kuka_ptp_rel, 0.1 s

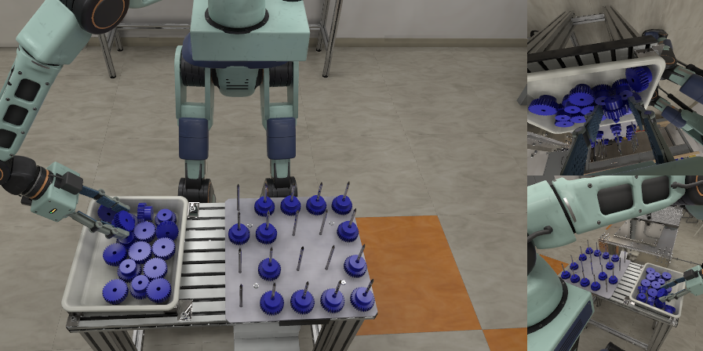R joints 38 78 -18 67 41 77 11, 407 -269 66, -7 62 -78, -99 -13 -1, 57. Torso joints 347. Base. Camera 958 -6 871, -64 6 -76, 5 100 4

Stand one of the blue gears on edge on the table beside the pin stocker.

GRIP(39.4)
